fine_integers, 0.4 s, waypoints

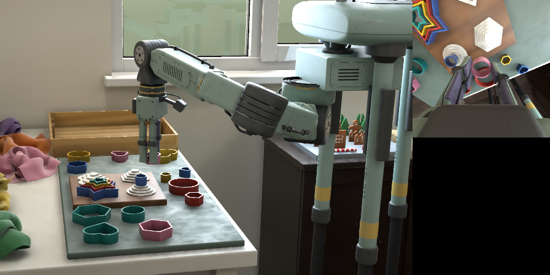R 615 -40 110, 0 -1 -100, -50 -86 1, 39. Base. Camera 872 1527 547, -24 -94 -24, -97 24 2
61468,-3974,10986,30250,-8177,-31,3885,0,0,0

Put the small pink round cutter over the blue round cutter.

65071,2167,10423,30573,-7310,0,3311,5,3,1
